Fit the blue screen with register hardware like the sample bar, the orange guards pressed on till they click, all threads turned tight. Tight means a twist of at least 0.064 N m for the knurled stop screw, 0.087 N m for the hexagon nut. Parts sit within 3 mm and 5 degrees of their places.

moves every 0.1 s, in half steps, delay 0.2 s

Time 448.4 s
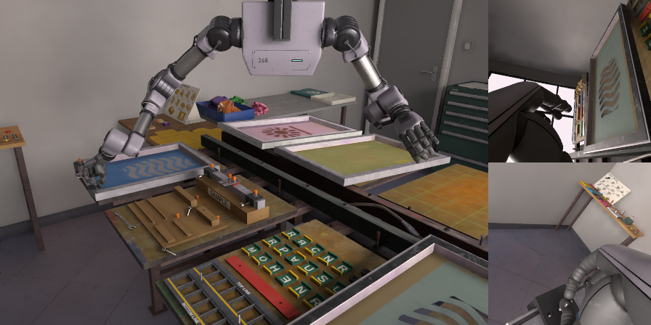C520 R353649594495600500409496541004t515532608i522558610m505544564r488542557l472540552e417564647 L627589509548574452545526585096t515512623i526395624m505394625r484394622l460398603e641577627

hold
Rt501503499i499495497
Ri500496497
Rt500501500i500499499
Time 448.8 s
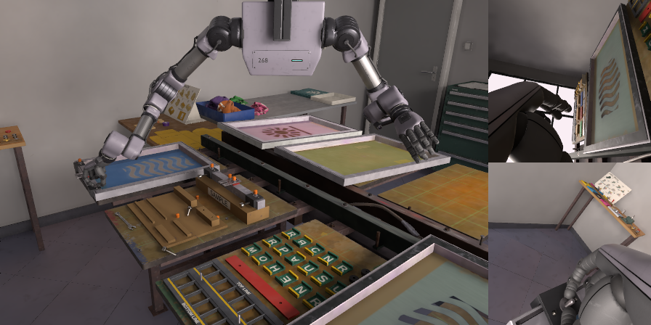C520 R354651594495600500409496541004t515532608i522558610m505544564r488542557l472540552e418566646 L627589509548574452545526585096t515512623i526395624m505394625r484394622l460398603e641577627

Rt500500499i500501500
Rt500499500
Ri500502501
Rt500497500i500504500m500499502r500499502l500499502
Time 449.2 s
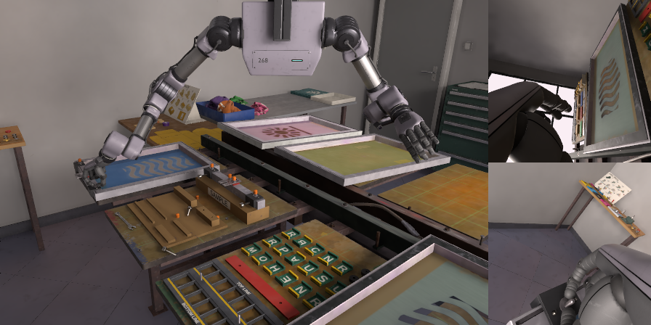C520 R353651594495600500409496541004t515532608i522558610m505544564r488542557l472540552e418566646 L627589509548574452545526585096t515512623i526395624m505394625r484394622l460398603e641577627

Rt500496500i501505499m500499505r500499505l500499504
Rt500498500m500500506r500498506l500498505
Rm500500506r500499505l500499504
Rm500500505r500499504l500499503
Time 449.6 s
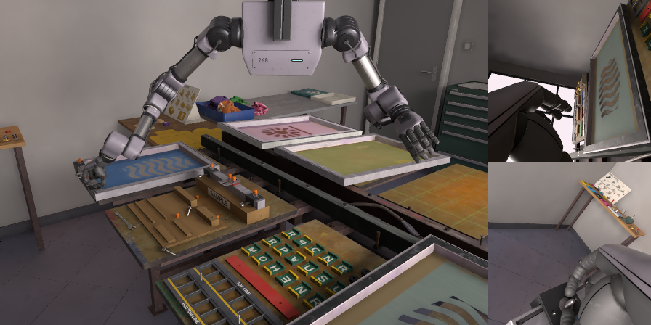C520 R354651594495600500409496541008t515530608i522562610m505543566r488541559l473539554e418566646 L627589509548574452545526585096t515512623i526395624m505394625r484394622l460398603e641577627

hold
Rm500500502
R500496500l500500501
R500478498
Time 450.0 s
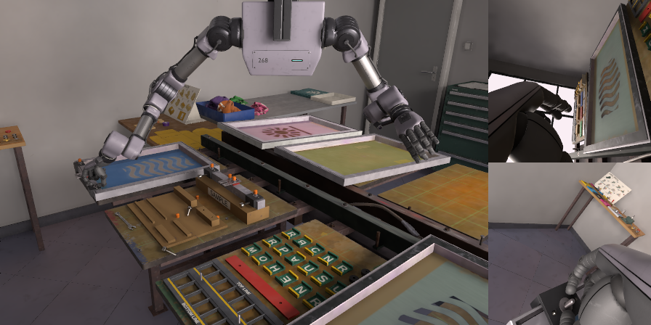C520 R353651594495600500409496541010t515529608i522564609m505543573r489540565l473537559e418566646 L627589509548574452545526585096t515512623i526395624m505394625r484394622l460398603e641577627

R505460492500498500500
R519462470500486500500
R539478443500474498500
R556494419502466498500
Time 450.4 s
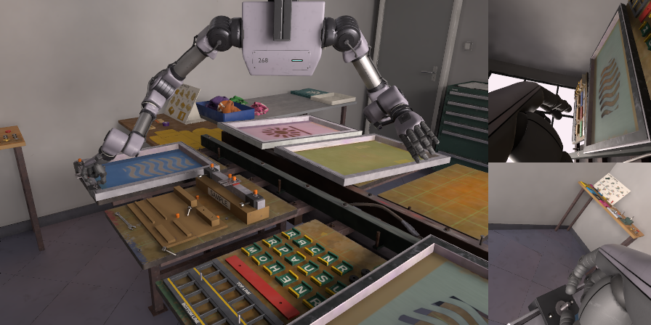C520 R354647594495600499409496541010t515529608i522564609m505543574r489540566l473537560e415562648 L627589509548574452545526585096t515512623i526395624m505394625r484394622l460398603e642577627

R563500403502462498500
R565504402500460498500
R565504402500458498500
R565502402500458500500
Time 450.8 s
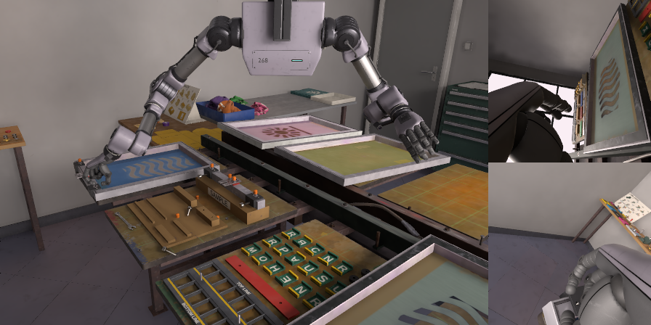C520 R364644579496600500402496520010t515529608i522564609m505543574r489540566l473537560e419567646 L627589509548574452545526585096t515512623i526395624m505394625r484394622l460398603e641577627

R565502400500458500500
R567504402500460498500
R567504402500458498500
R565502404500460498500
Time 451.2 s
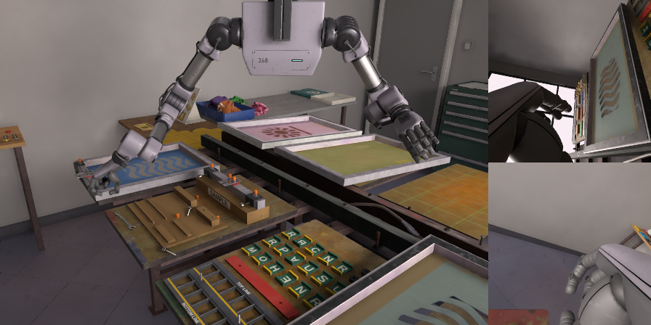C520 R377645559497600500401497490010t515529608i522564609m505543574r489540566l473537560e430579638 L627589509548574452545526585096t515512623i526395624m505394625r484394622l460398603e641577627

R563502403500458500500
R563502401500458500500
R565504402500458498500
R567502402500460498500
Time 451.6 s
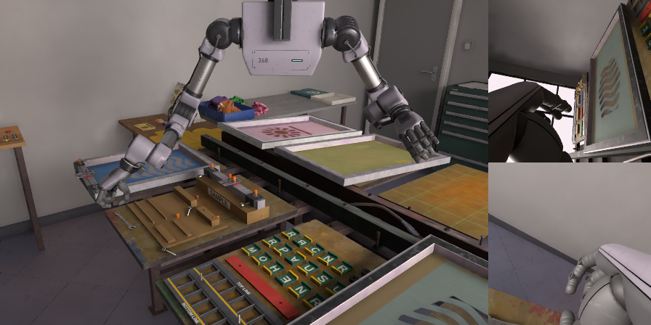C520 R391645538498600500408498462010t515529608i522564609m505543574r489540566l473537560e441587626 L627589509548574452545526585096t515512623i526395624m505394625r484394622l460398603e641577627

R567502402500458498500
R565502402500458498500
R563502403500460498500
R561502407500462498500
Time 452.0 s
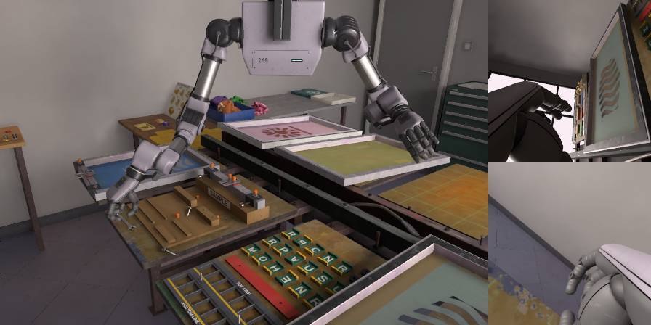C520 R405646518499600500423499436010t515529608i522564609m505543574r489540566l473537560e451591611 L627589509548574452545526585096t515512623i526395624m505394625r484394622l460398603e641577627

R554504419500466500500
R535516447498476500500
R521526472498488500500
R505522494500496500500
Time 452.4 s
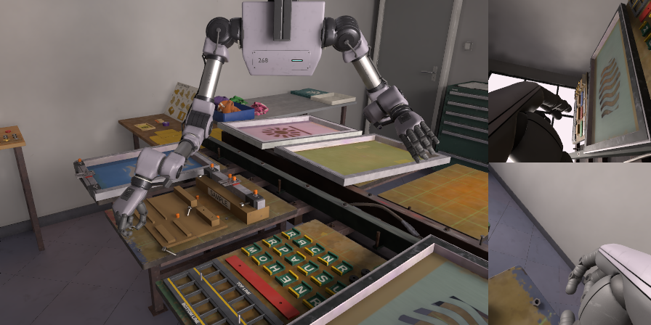C520 R417646499500600501443500418010t515529608i522564609m505543574r489540566l473537560e458589595 L627589509548574452545526585096t515512623i526395624m505394625r484394622l460398603e641577627

hold
hold
R500500500
Rt500502500i500499500
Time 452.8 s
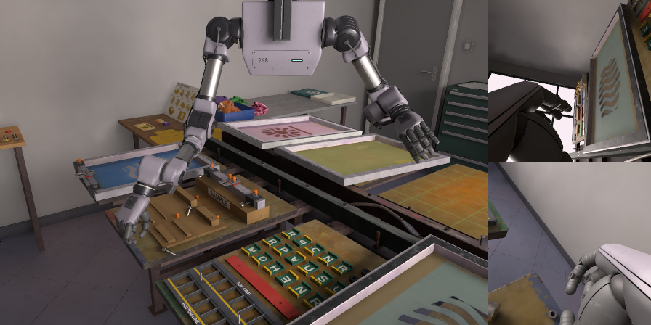C520 R419650495500600500448500415010t515529608i522564609m505543574r489540566l473537560e460588591 L627589509548574452545526585096t515512623i526395624m505394625r484394622l460398603e641577627

Ri500498499
Rt501507497i500493497m500500498r500501498l500500498
Rt500499500i500499500m500500501r500500501l500501500
Rt501505499i500496499m500500499r500500499l500500499
Rt499497502i500503502m500500501r500500501l500500501
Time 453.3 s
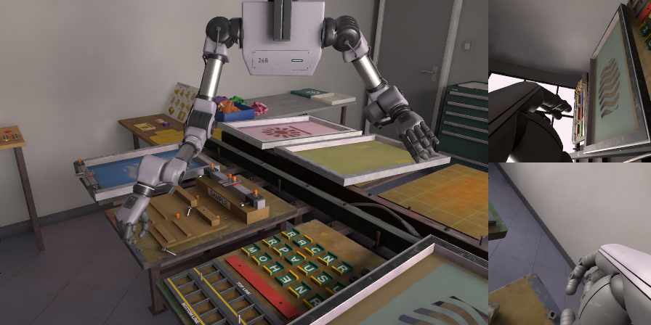C520 R419650495500600500448500415006t516532608i522561608m505543574r489540565l473537559e460588591 L627589509548574452545526585096t515512623i526395624m505394625r484394622l460398603e641577627

R500502500
R500516502r500500501
R498532502500502500500t500499500
R500540500
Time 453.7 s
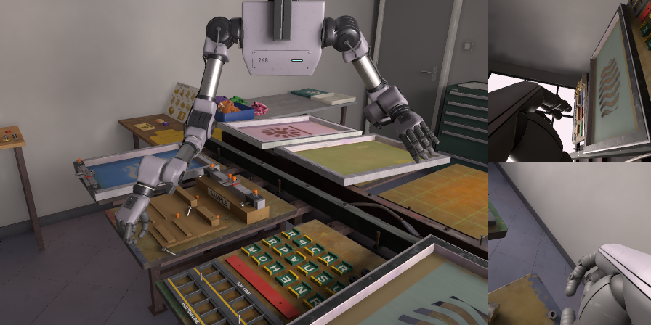C520 R419650495500600500448500415006t515531608i522561609m505543574r489540566l473538559e460588591 L627589509548574452545526585096t515512623i526395624m505394625r484394622l460398603e641577627

R500538500
R500530500
R498522500
R500512500
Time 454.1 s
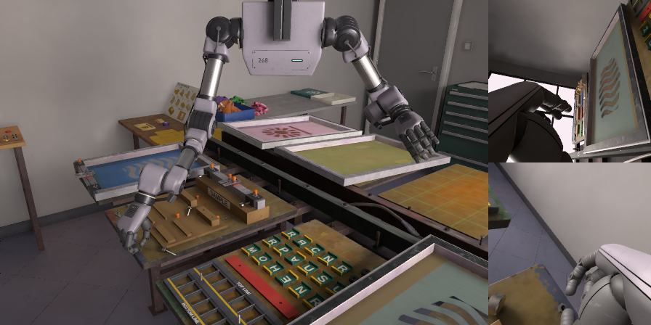C520 R419658495500600500447500415007t515531608i522562609m505543574r489540566l473538559e461587589 L627589509548574452545526585096t515512623i526395624m505394625r484394622l460398603e641577627

hold
hold
Rt500502500i500499500
Rt500505500i500495500
hold
